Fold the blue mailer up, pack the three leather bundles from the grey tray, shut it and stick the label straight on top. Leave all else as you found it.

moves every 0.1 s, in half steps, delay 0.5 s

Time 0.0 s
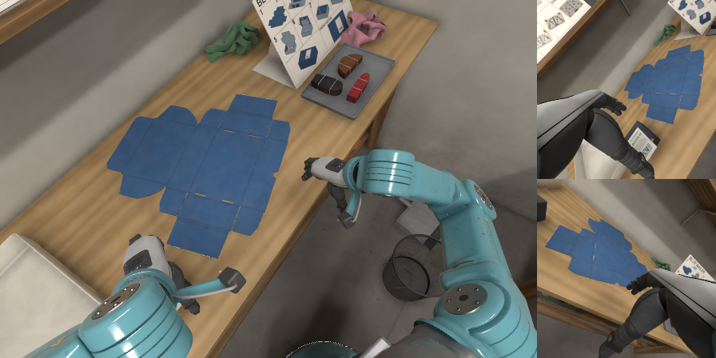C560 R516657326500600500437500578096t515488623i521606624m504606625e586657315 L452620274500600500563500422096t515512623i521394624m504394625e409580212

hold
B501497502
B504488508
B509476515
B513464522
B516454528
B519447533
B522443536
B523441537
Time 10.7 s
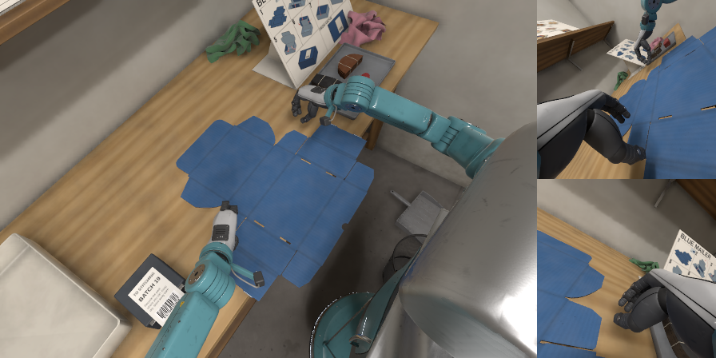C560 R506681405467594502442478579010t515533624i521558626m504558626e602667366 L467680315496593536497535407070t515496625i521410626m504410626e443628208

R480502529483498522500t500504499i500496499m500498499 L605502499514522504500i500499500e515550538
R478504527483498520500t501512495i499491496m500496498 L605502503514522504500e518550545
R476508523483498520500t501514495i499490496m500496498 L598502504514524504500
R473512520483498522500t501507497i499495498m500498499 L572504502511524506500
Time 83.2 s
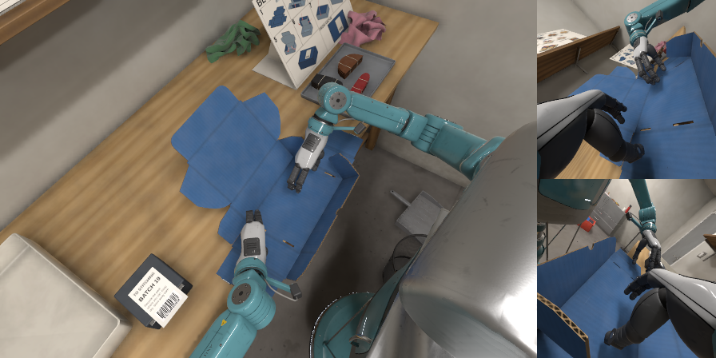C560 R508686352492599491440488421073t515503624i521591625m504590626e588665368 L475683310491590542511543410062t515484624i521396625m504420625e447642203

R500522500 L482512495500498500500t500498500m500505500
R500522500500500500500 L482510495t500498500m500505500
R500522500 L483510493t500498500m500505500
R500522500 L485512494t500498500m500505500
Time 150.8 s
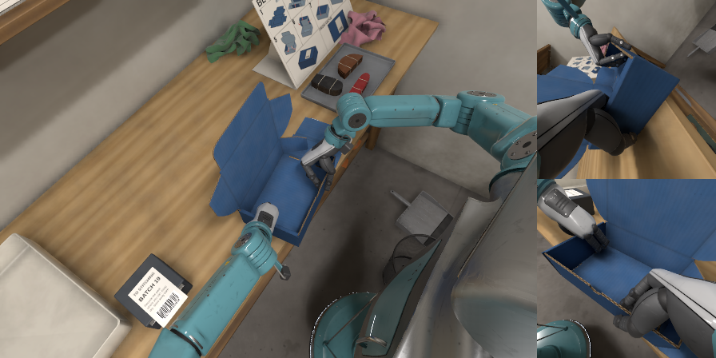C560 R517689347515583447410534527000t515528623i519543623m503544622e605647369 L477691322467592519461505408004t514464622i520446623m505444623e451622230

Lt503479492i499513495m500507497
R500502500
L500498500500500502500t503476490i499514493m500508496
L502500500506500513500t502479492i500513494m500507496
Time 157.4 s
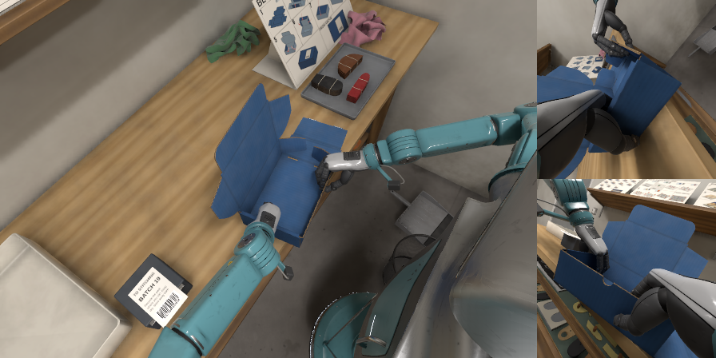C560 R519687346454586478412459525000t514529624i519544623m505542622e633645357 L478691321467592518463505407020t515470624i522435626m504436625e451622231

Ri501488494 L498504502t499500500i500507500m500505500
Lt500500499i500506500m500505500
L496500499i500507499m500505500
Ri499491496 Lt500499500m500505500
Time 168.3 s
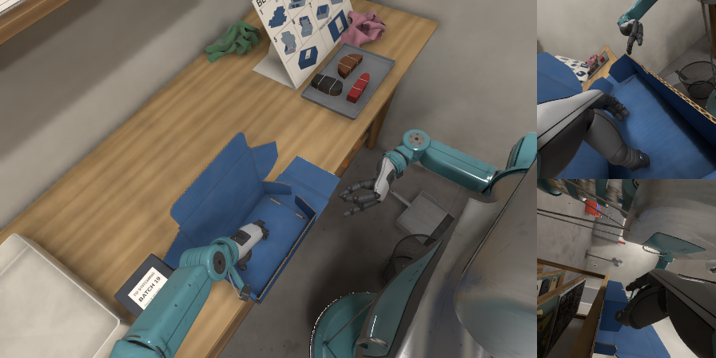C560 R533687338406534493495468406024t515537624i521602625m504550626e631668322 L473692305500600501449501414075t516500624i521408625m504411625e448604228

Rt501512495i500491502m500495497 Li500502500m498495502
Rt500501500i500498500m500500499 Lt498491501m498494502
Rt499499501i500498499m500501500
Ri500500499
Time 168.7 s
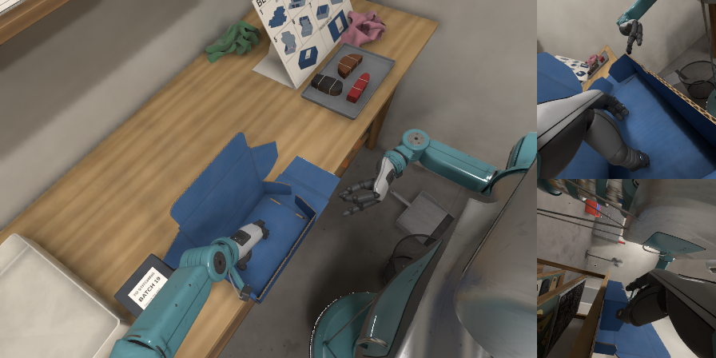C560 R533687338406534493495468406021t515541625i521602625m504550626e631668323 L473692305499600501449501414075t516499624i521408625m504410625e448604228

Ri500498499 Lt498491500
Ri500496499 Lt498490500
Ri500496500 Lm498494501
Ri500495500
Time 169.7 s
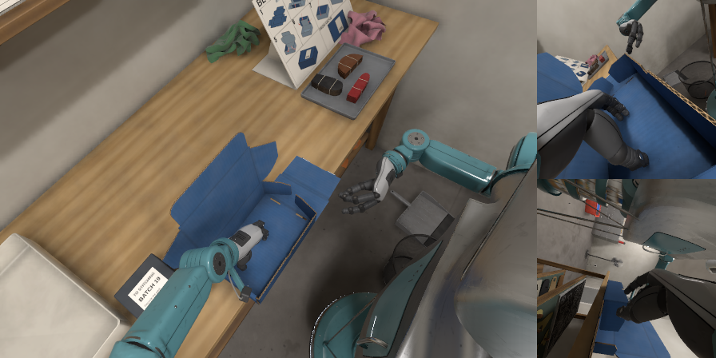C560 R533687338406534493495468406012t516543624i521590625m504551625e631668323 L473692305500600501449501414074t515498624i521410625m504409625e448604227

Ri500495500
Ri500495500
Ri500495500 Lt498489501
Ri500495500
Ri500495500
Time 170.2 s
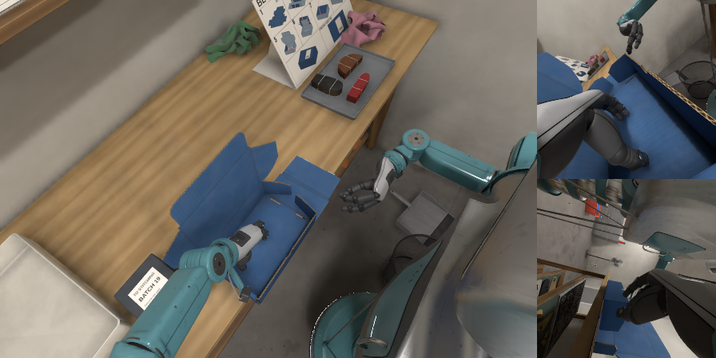C560 R533687338406534493495468406010t515542624i521582625m504551625e631668323 L473692305500600502449501414074t515498624i521409625m504409625e448604227

Ri500496500
Ri500496500
Rt500498500m500504500
Ri501492501 Lt498488500
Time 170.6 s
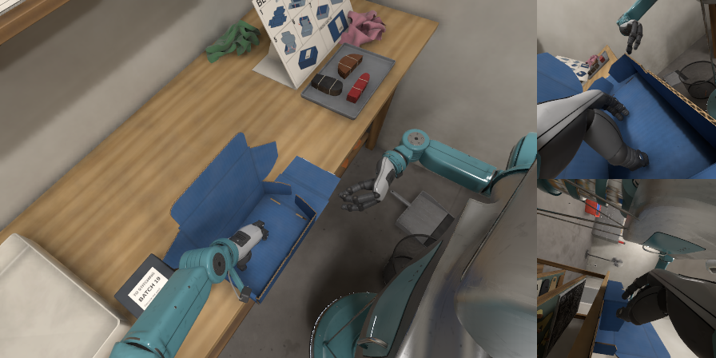C560 R533686338406534493495468406007t515542624i521576625m504551625e631668323 L473692305500600502449501414074t515498624i521409625m504409625e448604227

Rt500498500i501492501
Ri501492500
Ri500493500
Ri499492499
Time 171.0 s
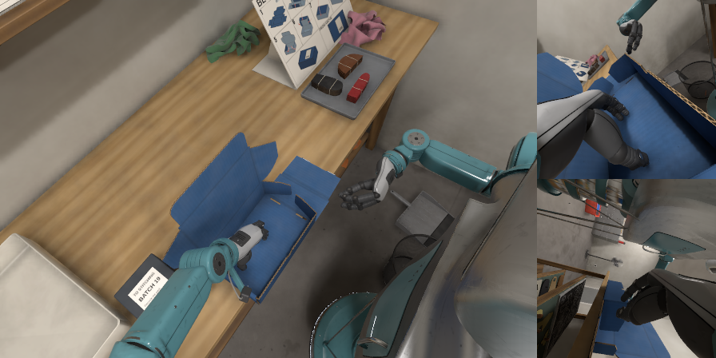C560 R533686338406534493495468406005t515541624i521570625m504551625e631668323 L473692305500600501449501414074t515498624i521409625m504409625e448604227

Ri499493499
hold
hold
hold
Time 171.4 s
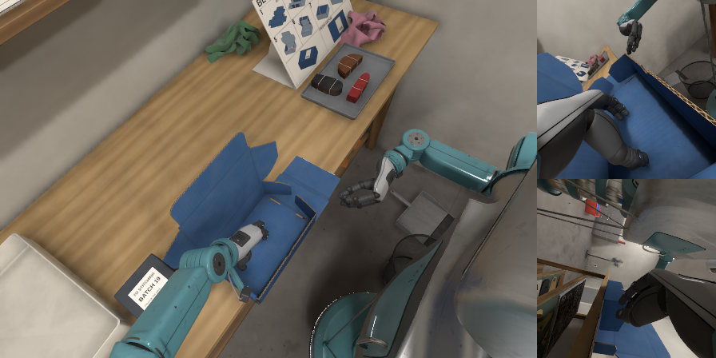C560 R533686338406534493495468406004t515540624i522561626m504554625e631668323 L473692305500600502449501414074t515498624i521409625m504409625e448604227

R501548496
R501588490500502500500 Lt498488500
R491584491
R478554501
R454528522 Lt498487501
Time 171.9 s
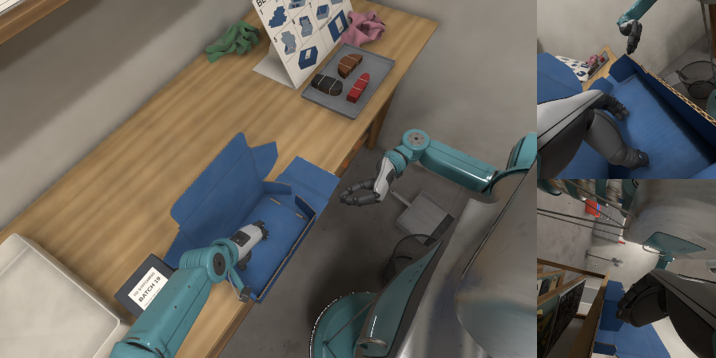C560 R533686338406534493495468406000t515540624i521554625m504555625e631668323 L473692305500600502449501414074t515498624i521409625m504409625e448604227

R440512540 Lm498495501
R455504532e465506533
R482502514
hold
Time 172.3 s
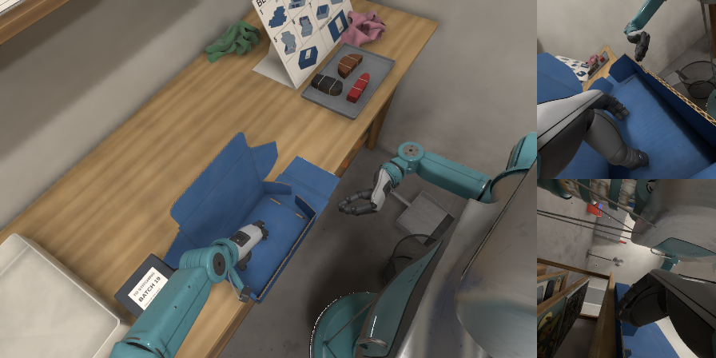C560 R532700336406534494494467406000t515540624i521554625m504555625e626672320 L473692305500600502449501414074t515497624i521409625m504409625e448604227

Lt499494500i500502500m500500501
Lt500493500i500504500m500502500
Lt500489500i500507500m500504500
Lt500489500
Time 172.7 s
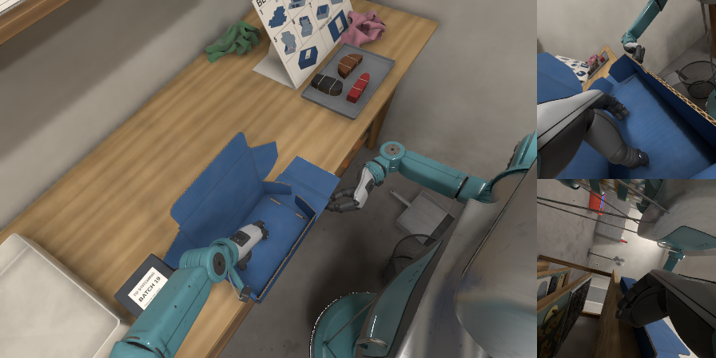C560 R523703341406534494494468406000t515539624i521554625m504555625e619673325 L473692305499600501449501414073t515497625i521409625m504409625e448603227

Lt500490500i500503500m500501500
Lt500492501i500502501
Lt500493501i500501501m500500501
Lt500494501
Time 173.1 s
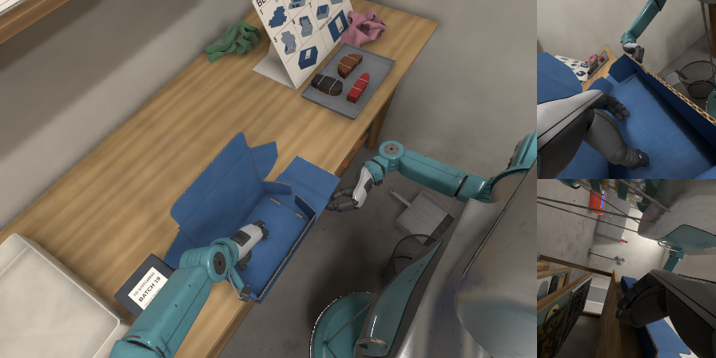C560 R523703342406534494494468406000t515539624i521554625m504555625e619673325 L473692305499600501449501414074t515499624i521411625m504410625e448604228

Lt499495501i499500500m500499501
R497492504t500494500i500506500m500506500 Lt499496500
R497476506t500488500i500512500m500512500
R497458508t500483500i500517501m500518501 Lt499495500
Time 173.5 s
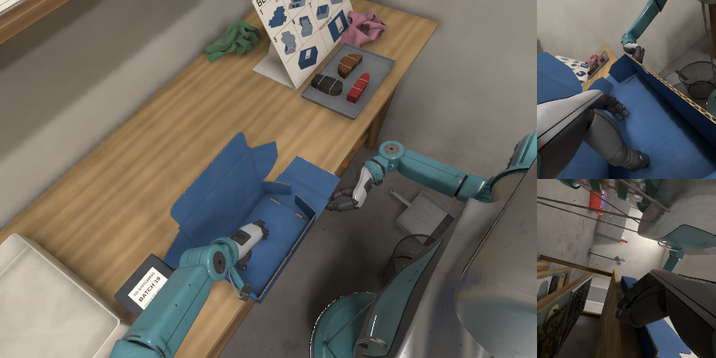C560 R523703342406534494494468406000t515539624i521554625m504555625e619673325 L473692305500600501449501414074t516500624i522411626m504411625e448604227

R495448507498496502500t500482500i500518501m500522500
R489444506492492499500t500481500i500518500m500526499 Lt499496501i500499500
R478446509487492492500t498476500i500517500m499528498
R470446514486494488500t495475499m499523497
R467448516486494488500t496482499m498516498
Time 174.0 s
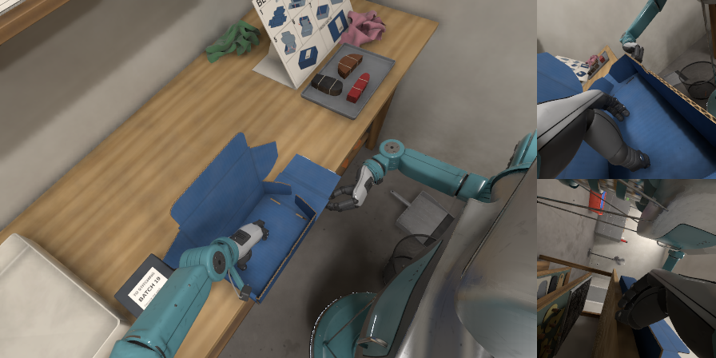C560 R523699342406534494494468406015t515532624i521562625m504561624e620673326 L473692306500600502449501414074t516500624i522411626m504411625e448604227

R471448516487494490500t499498499 L499528494498500500500
R471448518489494492500t500504501m499503501
R465448515491496495500m498501501
R456450512491498495500m497499502 Lm500498500
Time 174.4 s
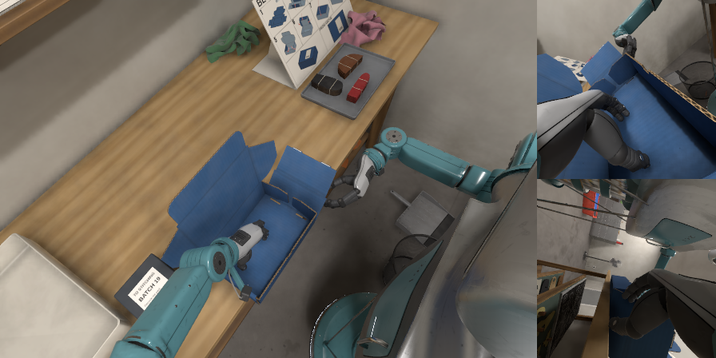C560 R521688343408537488497462407062t517511625i521584626m505591624e619671332 L473692306500600502449501414074t516500624i522411626m504411625e448604228

R451454505491498495500m497496502 Lt499496500
R447460500493498495500t500501500m498495502
R444468498495500495500m498496502e458494526 Lt499496500
R442476494497502495500m498497501
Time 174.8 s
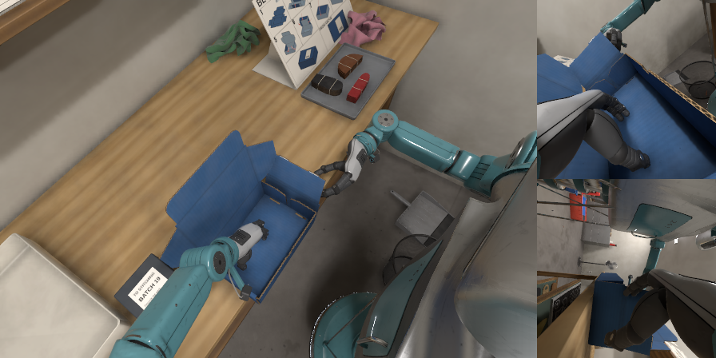C560 R516678346412542480499455411075t515503624i521588626m506599623e613669341 L473692306499600502450501414074t516500624i521411625m504411625e448604228

R441484489499504496500
R438492485501504496500m500498500
R440500481503506494500i500504499m502498499
R443508476505510495500
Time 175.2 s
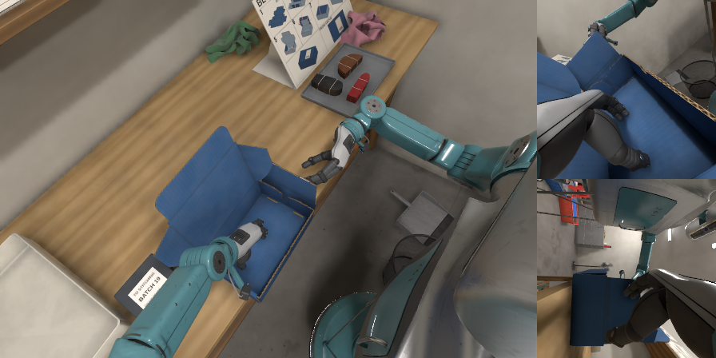C560 R506668347413544475500450413070t515505625i521588626m504592625e603668347 L473692306499600502450501413074t516500624i521410625m504411625e448604228

R449518472509514493500i500508500
R459528476511516492500i500508500
R470536482512518490500
R482542487512518488500i500504500
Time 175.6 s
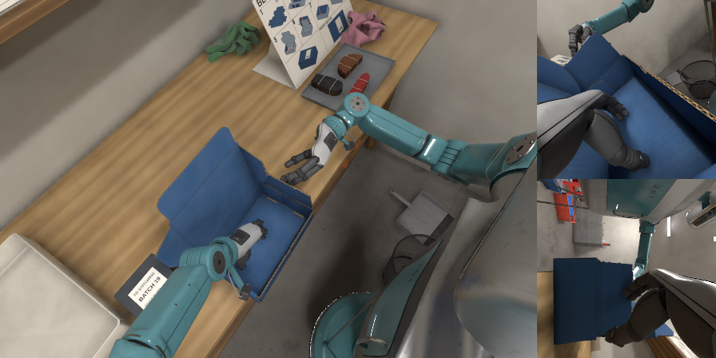C560 R495665345414546476497450413066t515506625i521583626m502589626e595668349 L473692306499600502450501413074t516500624i521410625m504411625e448604228

R491538491514520488500
R499532494514520488500i501499500
R501522496511516492500i501497500 Lt499497501
Ri501496500
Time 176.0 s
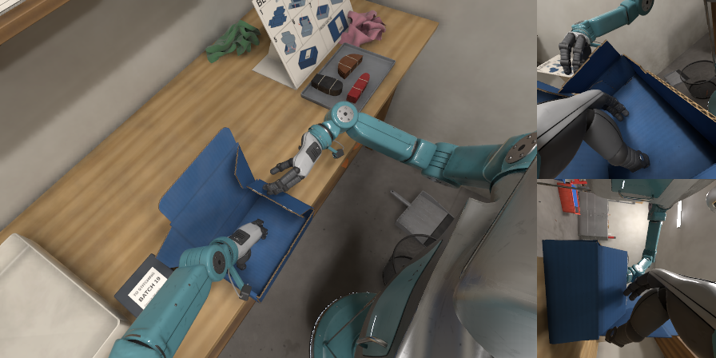C560 R486668340415552487486456411069t515506625i521590625m504588625e592669347 L473692306500600502450501413074t516500624i521410625m504411625e448604228

R500504502502502498500i501495500
Ri501495500
Ri501495500
Lt500496500
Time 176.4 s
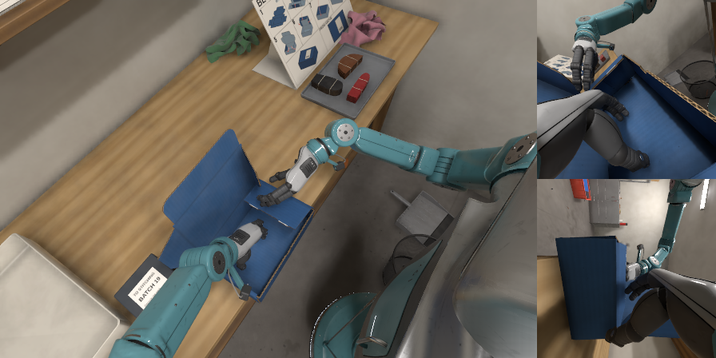C560 R485675338419559504471466411070t515506625i521593625m504588625e595670345 L473692306500600502450501413074t516499624i521410625m504410625e448604228

Ri500496501 Lt500495500
Li501501500
hold
Lt499496501
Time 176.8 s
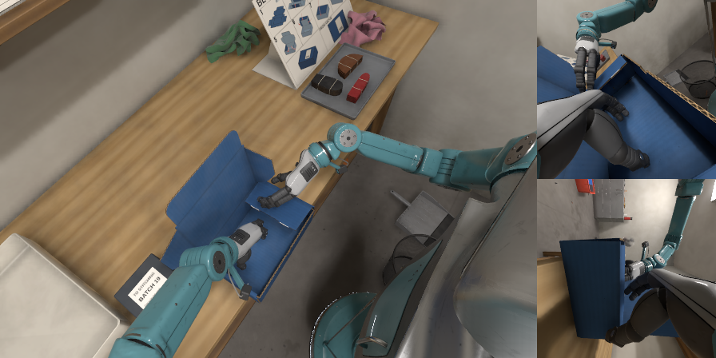C560 R485676338420560506469467411069t515506625i521590625m504588625e596670345 L473692306499600501450501413074t516499624i521410625m504411625e448603228

R490504501500498498500t500504500i500494500m500494500 Li501500501
R477504495502496498500t500510500i500489500m500489500
R475506490505500495500t500511500i500489500m500488500 Lt499497500i501500500
R487510492508510487500t500498500i500488500m500488500 Lt500495500i501501500
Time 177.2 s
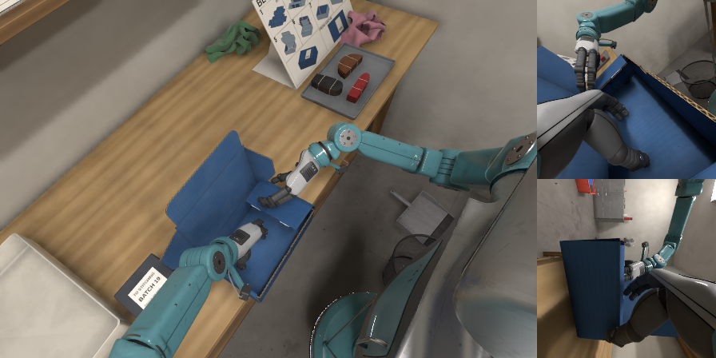C560 R485676338420560506469467411068t515506625i521588625m504588625e596670345 L473692306499600501450501413074t516499624i521410625m504410625e448604228

R499514494509518481500t500499500 Lt500492500i501503500m500501500
R501518494507520477500t501511499i500494499m500500499 Lt500492501i501502501
R504520499506518473500t502526496i500489497m500499498 Lt500494501
R504522503505516468500t503534493i500484495m500496498 Li501501500m500500501
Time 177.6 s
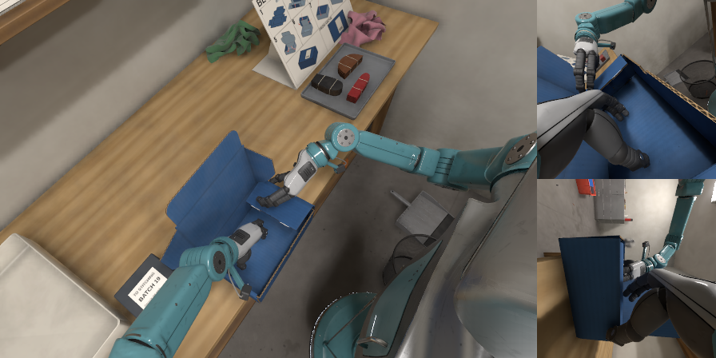C560 R482676338420560506470469410056t515510625i521581626m504581625e593670345 L473692306499600501450501413074t516499624i520410626m504410625e448604228

R502522502501514468500t505528494i500484496 Lt500496501
R502524500495510467500t507529492i500481494m500489498 Li501500500
R500528498491508466500t509527492i499483495m500490498
R497530495490504468500t509525493i499485496m500491499
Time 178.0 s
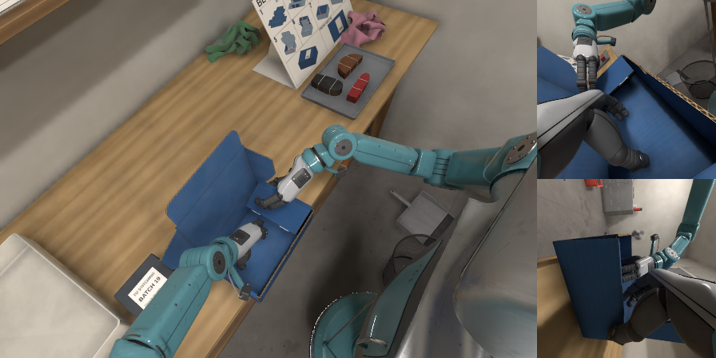C560 R483679337431570519455479413046t514512624i521574625m504573624e591670345 L473692306500600501450501414074t516499624i520410625m504410625e448604228

R495532491490502472500t508521494i500490498m500494500
R497540493489500478500t506517496i500494499m500499501 Lt500494500
R499544496490498484500t506512498i501498500m500502502 Lt500493500i501501500
R500542500t505508499i500500501m500504502
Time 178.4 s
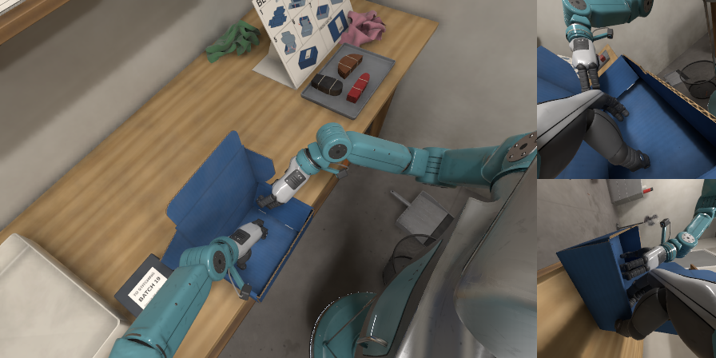C560 R484683340451583525443491418020t511528622i521560622m504565622e584669347 L473692306499600501450501414074t516500624i520411625m504411625e448604228

R502536500t505505500i500501501 L501528492
R502526500t504503500i500500501m500502501 Lt500495500
Rt503501500i500499500m500501500 Li500501501
Rt502501500i500499500m500501500 Lt500496501
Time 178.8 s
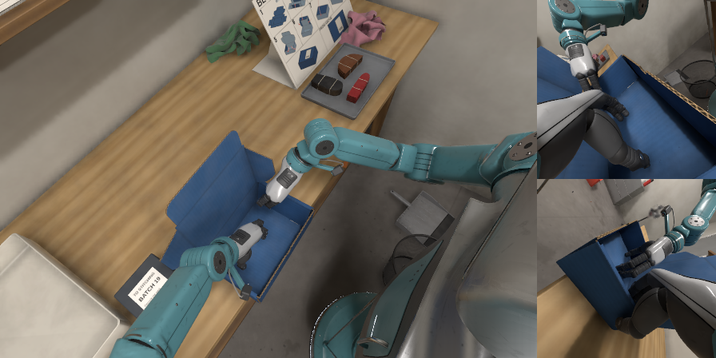C560 R484686339465591521440495420018t510527623i520559623m504559622e579667348 L473692306499600502450501414074t515499624i520410625m504411625e448604228

Rt501500500i500499499 Li500501500
R499508504t501507499i500494498m500497499 Lt500497501
R499508504t502518496i500487496m500493498
R501508506t503528491i500480493m501490496 Li501500500
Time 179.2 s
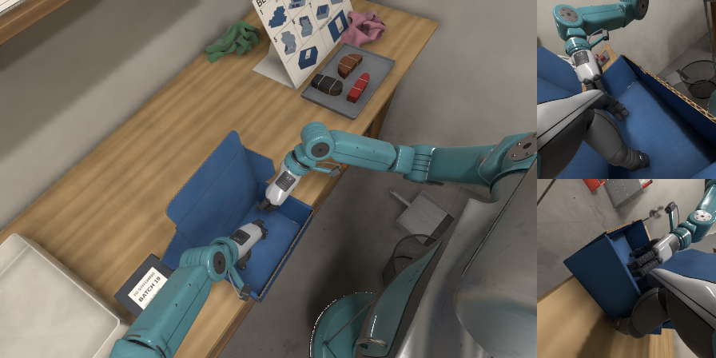C560 R485691339467592519441496420026t512524624i521565625m504565625e579668348 L473692306499600502450501414074t516499624i521410625m504410625e448604228

R503508507t503528490i500480492m501490496
R503506507t502529489i499479492m501489496
R503506507t502527491
R503504505t502525491
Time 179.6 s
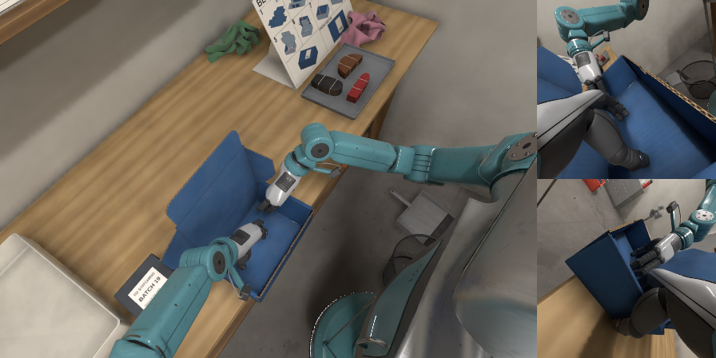C560 R485691339467592519441496419026t513524624i521566625m504565624e579668348 L473692306499600501450501414074t515500624i520410625m504411625e448604228

R502502502t502524491i500485494m500492498
R498500500t502522492i500488496 Li500499500
R498498500t502522491
R500498500t502524491i499486495m500493498
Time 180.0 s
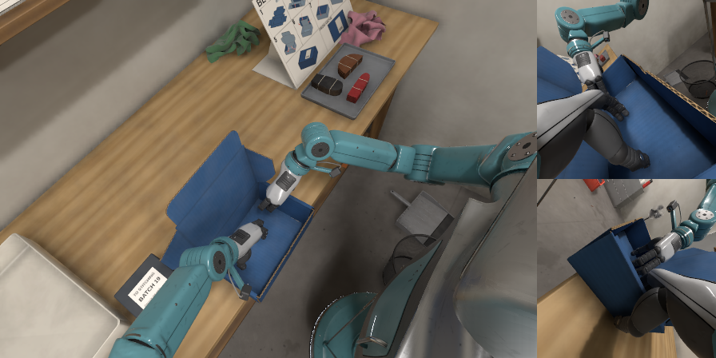C560 R485692340467592520441496420014t513531622i521559623m505560623e580668348 L473692306499600501450501414074t516500624i521410625m504411625e448604228

R498498502t502525490i499484493m500492497
R498498502
R498498502t502526489i498483492m500490496
hold
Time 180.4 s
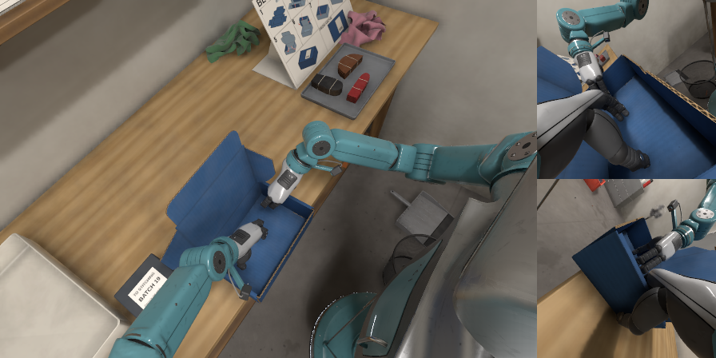C560 R486692341467593520441496420004t513535622i521553622m505555622e581667348 L473692306499600501450501414074t516500624i521410625m504411625e448604228

hold
Rt500527488i494486493
R502500502
hold
R500496502505500507500t502523491i501486494m500492496
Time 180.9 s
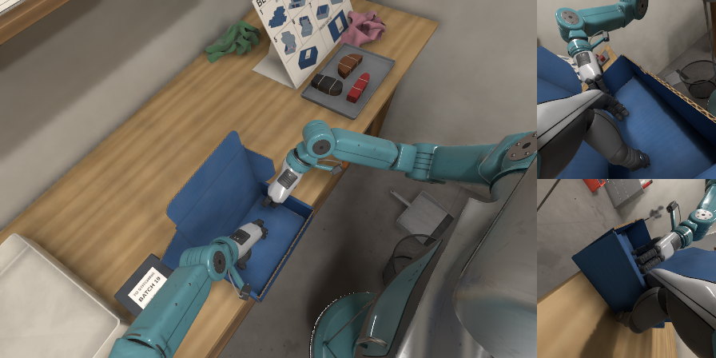C560 R486691341467592519441496419004t514535623i524553623m505555624e581667348 L473692306499600501450501414074t516500624i521410625m504411625e448604228

R502494502513500520500t502520492i503488495
R504494501520500531500t501518493m500493496
R504492501523500534500t500516494i502489496m500493496
R504492501523500534500t499515495i500490496e554518473
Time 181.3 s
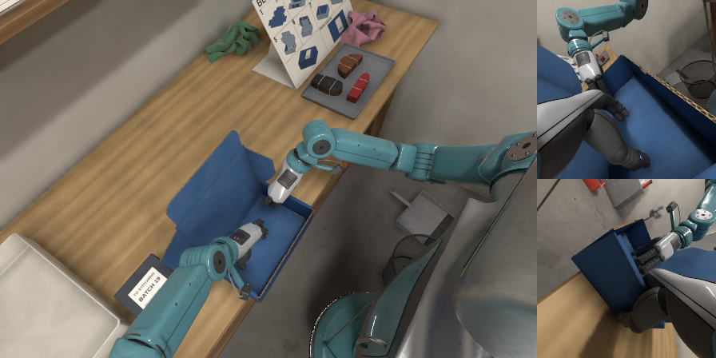C560 R486691341467593519441496419004t511535623i517553623m505554624e581667348 L473692306499600501450501414074t516499624i521410625m504410625e448604228

R504492501523500536500
R504496501518500529500t499514495i499491496
R504510503512500516500
R502522502t498514495
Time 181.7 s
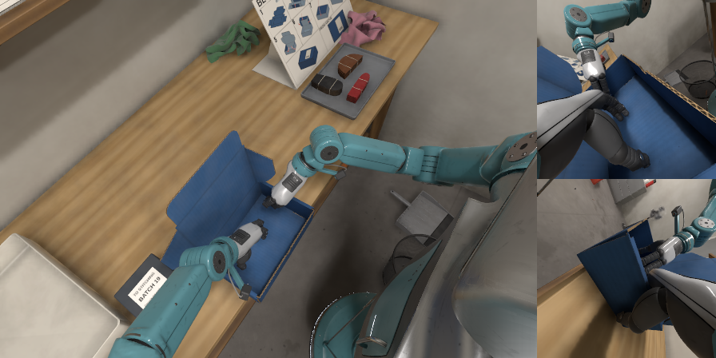C560 R487691341454585527442495419004t512535623i521553624m505555624e589670346 L473692306499600501449501414074t516499624i521410625m504410625e448604228

R503530505
R503534505t505516495m500496499
hold
R503532505 Lt500497500
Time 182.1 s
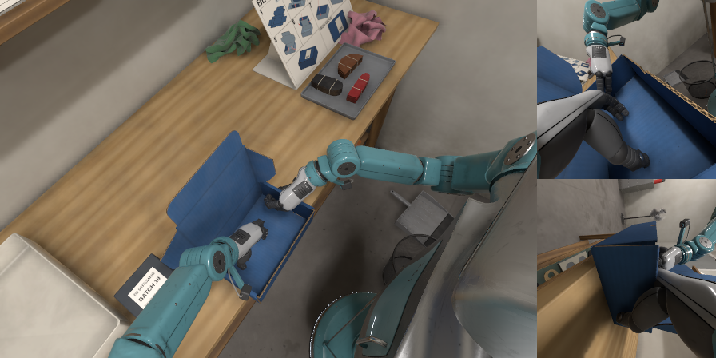C560 R487689341439570537442493419005t512535623i522553624m504555624e597672342 L473692306499600501449501414074t516499624i521410625m504410625e448603228

hold
hold
R503526505t502508498i499496499m500498499
R503520505t500499500i500499500m500499500
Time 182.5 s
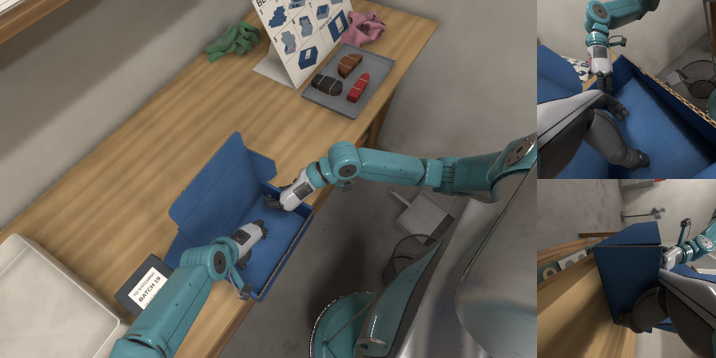C560 R487690341440570538441494419005t511535623i522553624m504555624e596672341 L473692306499600501449501414074t515499624i521410625m504410625e448604228

R501514504505496507500i500501500m500501500
R501508504t500498500i500501500m500502500
R501504504t500498500i500502500m500502500
R504496503t500497500i500502500m500503500 L499524492
R506476499t501492500i500511500m500510500 L495508493501502504500
